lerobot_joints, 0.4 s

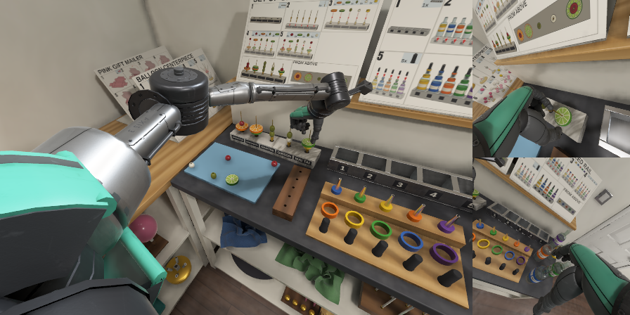R joints 71 56 -41 132 61 -103 58, 442 -177 281, 0 0 -100, 100 0 0, 96, tips 15 -12 123, 21 106 124, 4 106 125, -13 107 122, -28 104 102. L joints 96 34 -99 70 54 -81 102, 667 262 115, 7 -4 -100, -53 -85 0, 23, tips 15 -21 125, 15 -73 126, 7 -44 74, -10 -40 66, -21 -39 60. Torso joints 236. Base. Head 41 35. Camera 125 57 515, 53 53 -66, 65 -76 -9
{"right_j1.pos": 71.4, "right_j2.pos": 56.0, "right_j3.pos": -41.3, "right_j4.pos": 132.0, "right_j5.pos": 61.1, "right_j6.pos": -102.9, "right_j7.pos": 58.3, "right_grip.pos": 100, "right_thumb_x.pos": 14.9, "right_thumb_y.pos": -12.0, "right_thumb_z.pos": 123.1, "right_index_x.pos": 21.1, "right_index_y.pos": 105.7, "right_index_z.pos": 124.2, "right_middle_x.pos": 3.9, "right_middle_y.pos": 106.3, "right_middle_z.pos": 125.3, "right_ring_x.pos": -12.6, "right_ring_y.pos": 106.7, "right_ring_z.pos": 121.6, "right_little_x.pos": -28.2, "right_little_y.pos": 104.4, "right_little_z.pos": 102.2, "left_j1.pos": 96.3, "left_j2.pos": 33.5, "left_j3.pos": -99.0, "left_j4.pos": 70.2, "left_j5.pos": 54.3, "left_j6.pos": -81.5, "left_j7.pos": 102.0, "left_grip.pos": 24, "left_thumb_x.pos": 14.8, "left_thumb_y.pos": -20.8, "left_thumb_z.pos": 124.8, "left_index_x.pos": 15.2, "left_index_y.pos": -73.2, "left_index_z.pos": 125.8, "left_middle_x.pos": 6.5, "left_middle_y.pos": -43.8, "left_middle_z.pos": 74.1, "left_ring_x.pos": -10.0, "left_ring_y.pos": -40.2, "left_ring_z.pos": 66.1, "left_little_x.pos": -21.4, "left_little_y.pos": -39.3, "left_little_z.pos": 59.5, "t1.pos": 235.9, "forward.pos": 0.0, "left.pos": 0.0, "turn_left.pos": 0.0, "pan.pos": 40.8, "tilt.pos": 35.4}

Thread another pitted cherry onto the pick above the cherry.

{"right_j1.pos": 71.3, "right_j2.pos": 56.0, "right_j3.pos": -41.4, "right_j4.pos": 132.0, "right_j5.pos": 60.9, "right_j6.pos": -102.9, "right_j7.pos": 58.3, "right_grip.pos": 100, "right_thumb_x.pos": 14.9, "right_thumb_y.pos": -12.0, "right_thumb_z.pos": 123.1, "right_index_x.pos": 21.1, "right_index_y.pos": 105.6, "right_index_z.pos": 124.2, "right_middle_x.pos": 3.9, "right_middle_y.pos": 106.3, "right_middle_z.pos": 125.3, "right_ring_x.pos": -12.6, "right_ring_y.pos": 106.7, "right_ring_z.pos": 121.6, "right_little_x.pos": -28.2, "right_little_y.pos": 104.3, "right_little_z.pos": 102.2, "left_j1.pos": 97.8, "left_j2.pos": 48.7, "left_j3.pos": -100.8, "left_j4.pos": 89.4, "left_j5.pos": 52.7, "left_j6.pos": -83.2, "left_j7.pos": 105.8, "left_grip.pos": 16, "left_thumb_x.pos": 14.9, "left_thumb_y.pos": -26.1, "left_thumb_z.pos": 124.3, "left_index_x.pos": 15.2, "left_index_y.pos": -67.3, "left_index_z.pos": 125.6, "left_middle_x.pos": 5.5, "left_middle_y.pos": -43.8, "left_middle_z.pos": 74.1, "left_ring_x.pos": -10.0, "left_ring_y.pos": -40.2, "left_ring_z.pos": 66.9, "left_little_x.pos": -21.4, "left_little_y.pos": -39.3, "left_little_z.pos": 59.9, "t1.pos": 236.6, "forward.pos": 0.0, "left.pos": 0.1, "turn_left.pos": 0.0, "pan.pos": 40.8, "tilt.pos": 35.4}
